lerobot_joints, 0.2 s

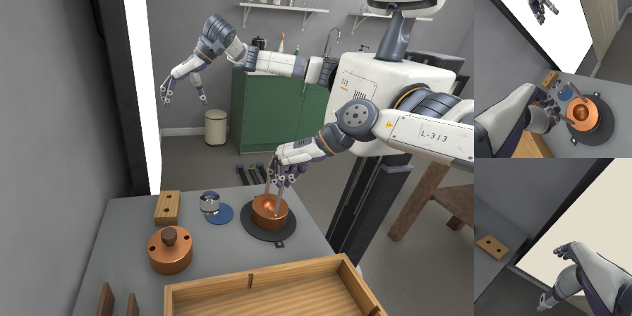R joints 92 30 -71 91 -120 91 -124, 636 -104 272, 0 0 -100, 100 0 0, 96, tips 15 -12 123, 21 106 124, 4 106 125, -13 107 122, -28 104 102. L joints 126 74 -123 142 69 -53 45, 415 202 175, 6 -1 -100, -87 50 -6, 2, tips 15 -39 124, 24 -55 126, 6 -55 125, -9 -40 59, -20 -37 55. Torso joints 678. Camera 655 618 529, -22 -81 -54, -97 22 7
{"right_j1.pos": 92.2, "right_j2.pos": 29.6, "right_j3.pos": -71.0, "right_j4.pos": 91.2, "right_j5.pos": -119.7, "right_j6.pos": 90.6, "right_j7.pos": -123.6, "right_grip.pos": 100, "right_thumb_x.pos": 14.9, "right_thumb_y.pos": -12.0, "right_thumb_z.pos": 123.1, "right_index_x.pos": 21.1, "right_index_y.pos": 105.6, "right_index_z.pos": 124.2, "right_middle_x.pos": 3.9, "right_middle_y.pos": 106.3, "right_middle_z.pos": 125.3, "right_ring_x.pos": -12.6, "right_ring_y.pos": 106.7, "right_ring_z.pos": 121.6, "right_little_x.pos": -28.1, "right_little_y.pos": 104.3, "right_little_z.pos": 102.2, "left_j1.pos": 125.8, "left_j2.pos": 74.4, "left_j3.pos": -122.7, "left_j4.pos": 141.7, "left_j5.pos": 68.9, "left_j6.pos": -52.9, "left_j7.pos": 45.0, "left_grip.pos": 2, "left_thumb_x.pos": 14.7, "left_thumb_y.pos": -38.7, "left_thumb_z.pos": 123.8, "left_index_x.pos": 24.0, "left_index_y.pos": -55.4, "left_index_z.pos": 125.7, "left_middle_x.pos": 5.6, "left_middle_y.pos": -55.3, "left_middle_z.pos": 125.1, "left_ring_x.pos": -9.5, "left_ring_y.pos": -39.9, "left_ring_z.pos": 58.8, "left_little_x.pos": -20.0, "left_little_y.pos": -37.4, "left_little_z.pos": 55.4, "t1.pos": 678.3}

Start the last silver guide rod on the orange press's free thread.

{"right_j1.pos": 92.2, "right_j2.pos": 29.6, "right_j3.pos": -71.0, "right_j4.pos": 91.2, "right_j5.pos": -119.7, "right_j6.pos": 90.6, "right_j7.pos": -123.6, "right_grip.pos": 100, "right_thumb_x.pos": 14.9, "right_thumb_y.pos": -12.0, "right_thumb_z.pos": 123.1, "right_index_x.pos": 21.1, "right_index_y.pos": 105.6, "right_index_z.pos": 124.2, "right_middle_x.pos": 3.9, "right_middle_y.pos": 106.3, "right_middle_z.pos": 125.3, "right_ring_x.pos": -12.6, "right_ring_y.pos": 106.7, "right_ring_z.pos": 121.6, "right_little_x.pos": -28.1, "right_little_y.pos": 104.3, "right_little_z.pos": 102.2, "left_j1.pos": 125.2, "left_j2.pos": 74.4, "left_j3.pos": -122.9, "left_j4.pos": 141.8, "left_j5.pos": 67.9, "left_j6.pos": -52.6, "left_j7.pos": 45.3, "left_grip.pos": 0, "left_thumb_x.pos": 16.6, "left_thumb_y.pos": -54.8, "left_thumb_z.pos": 117.9, "left_index_x.pos": 22.2, "left_index_y.pos": -46.3, "left_index_z.pos": 121.7, "left_middle_x.pos": 5.5, "left_middle_y.pos": -49.2, "left_middle_z.pos": 122.1, "left_ring_x.pos": -9.6, "left_ring_y.pos": -40.1, "left_ring_z.pos": 58.4, "left_little_x.pos": -19.4, "left_little_y.pos": -37.3, "left_little_z.pos": 55.7, "t1.pos": 678.3}
